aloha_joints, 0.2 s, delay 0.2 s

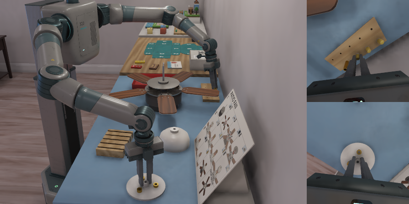R joints 71 56 -87 65 -94 74 -124, 652 -555 25, 0 0 -100, 73 69 0, 20. L joints 87 42 -113 72 -88 54 -165, 747 369 43, 20 -6 -98, 26 97 0, 14. Torso joints 713. Base. Camera 994 -1384 771, -31 85 -43, 94 34 -1
[1.511, 0.737, -1.964, 1.253, -1.530, 0.938, -2.873, 0.11, 1.244, 0.973, -1.527, 1.133, -1.647, 1.285, -2.159, 0.16, 0.713, 0.000, 0.000, 0.000]

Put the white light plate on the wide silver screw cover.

[1.524, 0.743, -1.962, 1.265, -1.530, 0.950, -2.869, 0.00, 1.302, 1.003, -1.516, 1.200, -1.648, 1.358, -2.108, 0.00, 0.713, 0.000, 0.000, 0.000]
